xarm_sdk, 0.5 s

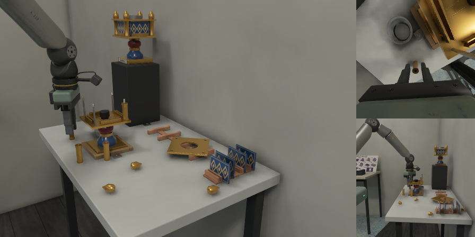R 461 291 36, 0 0 -100, -50 -86 0, 29. Base. Camera 230 -583 357, 55 77 -32, 82 -57 1
arm.set_servo_cartesian([461.5, 290.9, 35.6, -179.9, -0.2, -30.1])
arm.set_gripper_position(222)
base.move(0.0, 0.0, 0.0)

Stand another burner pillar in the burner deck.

arm.set_servo_cartesian([461.5, 290.9, 45.0, -179.9, -0.2, -29.9])
arm.set_gripper_position(0)
base.move(-0.2, 0.0, 0.0)
